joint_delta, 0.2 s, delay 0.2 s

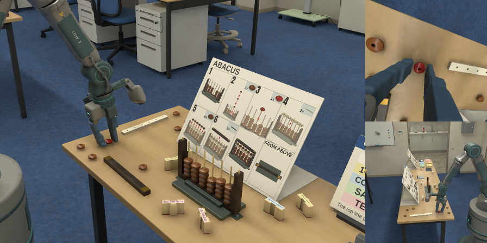R joints -10 23 128 1 20 89, 476 77 15, 16 3 -99, 97 18 16, 31. Torso joints 46. Base. Camera 54 -1127 709, 44 78 -45, 87 -49 1

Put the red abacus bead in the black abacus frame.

R499505501499495502482 B500500500
